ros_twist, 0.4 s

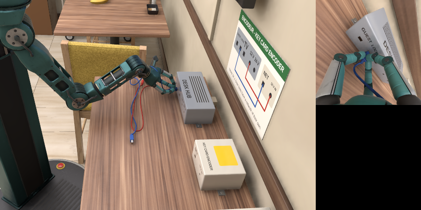R 434 473 53, 69 49 -53, 71 -56 42, 5, tips 0 -17 151, 1 1 149, -12 7 150. Base. Camera 887 -583 855, -35 70 -62, 87 49 7

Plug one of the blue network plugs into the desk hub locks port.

twist: {linear: {x: 0.013, y: 0.008, z: 0.000}, angular: {x: 0.00, y: 0.00, z: 0.00}}
gripper: {position: 0.000}
thumb: {thumb_x: 0.000, thumb_y: 0.008, thumb_z: -0.006}
index: {index_x: -0.007, index_y: -0.004, index_z: -0.004}
middle: {middle_x: 0.009, middle_y: -0.006, middle_z: -0.008}
cmd_vel: {linear: {x: 0.000, y: 0.000}, angular: {z: 0.000}}
